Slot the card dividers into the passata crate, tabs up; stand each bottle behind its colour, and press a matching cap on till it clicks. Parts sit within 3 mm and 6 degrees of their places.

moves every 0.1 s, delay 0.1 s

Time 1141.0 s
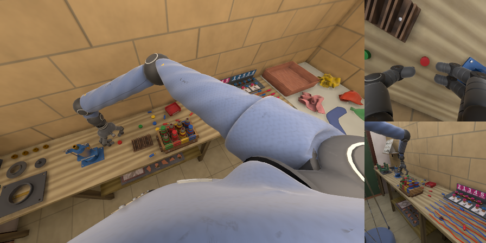C557 R378714351501600499437500422042t500467659i515531660m485531660e475581366 E485557

R501501499
hold
hold
hold
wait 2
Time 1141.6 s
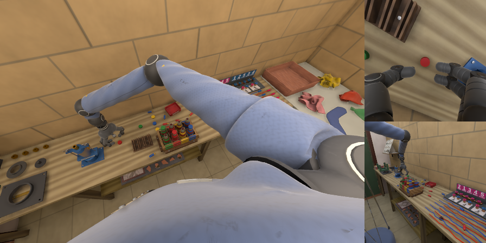C557 R378715351500600500437500422042t500467659i515531660m485531660e475582366 E485557

R502499500
hold
hold
hold
R500504499
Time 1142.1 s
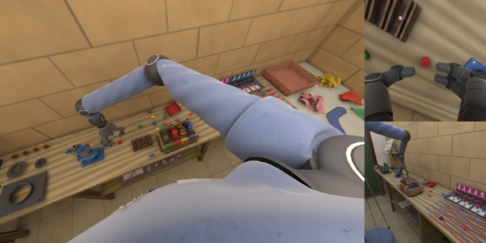C557 R378715351500600500437500422042t500467659i515531660m485531660e475582366 E485557

R500511499
R501521499
R501527500
R501525499e498523491
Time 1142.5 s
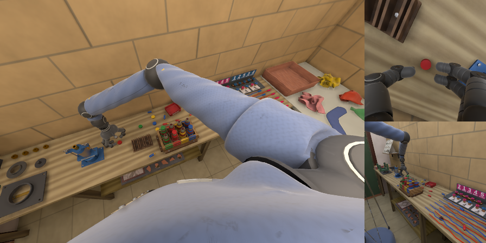C557 R378722351500600499437500422042t500467659i515531660m485531660e475585364 E485557

R501519499e500525492
R501513499e502519494
R501507499e499511496
R500502499
